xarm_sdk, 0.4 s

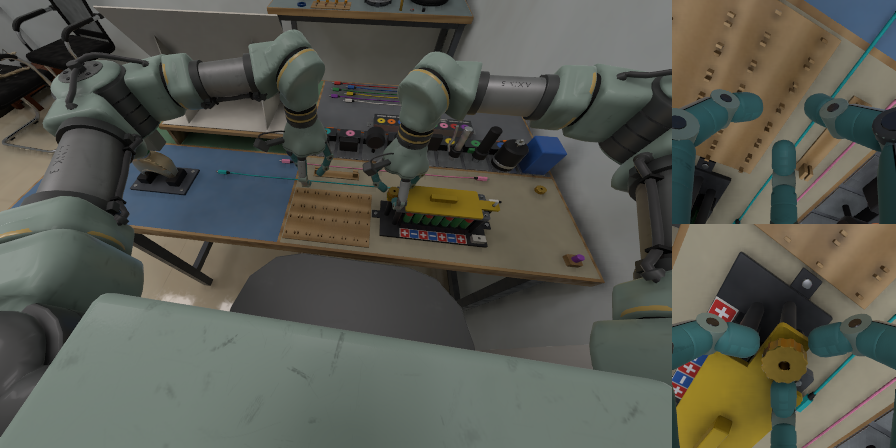R 446 -78 91, -8 1 -100, 99 11 -8, 35, tips 0 -26 133, 22 13 133, -22 12 133. L 475 132 102, 0 0 -100, 50 87 0, 33, tips 0 24 146, 21 -12 146, -22 -13 147. Base. Camera 94 10 518, 51 7 -86, 14 -99 0
right.set_servo_cartesian([446.4, -78.0, 90.8, -175.5, -1.3, 96.0])
right.set_gripper_position(210)
right.move_thumb(0.0, -25.6, 132.5)
right.move_index(22.3, 12.6, 132.8)
right.move_middle(-22.2, 12.4, 132.5)
left.set_servo_cartesian([474.6, 131.8, 101.9, 180.0, -0.1, 150.3])
left.set_gripper_position(199)
left.move_thumb(0.0, 24.1, 146.2)
left.move_index(21.5, -12.2, 146.4)
left.move_middle(-21.6, -12.6, 146.7)
base.move(0.0, 0.0, 0.0)

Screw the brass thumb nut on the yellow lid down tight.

right.set_servo_cartesian([447.5, -78.0, 92.7, -179.5, -0.3, 125.9])
right.set_gripper_position(151)
right.move_thumb(0.0, -20.6, 132.5)
right.move_index(17.8, 10.6, 132.8)
right.move_middle(-18.2, 10.4, 132.5)
left.set_servo_cartesian([474.4, 131.9, 101.9, 179.9, -0.1, 150.3])
left.set_gripper_position(198)
left.move_thumb(0.0, 23.9, 146.0)
left.move_index(21.3, -12.0, 146.3)
left.move_middle(-21.1, -13.0, 146.6)
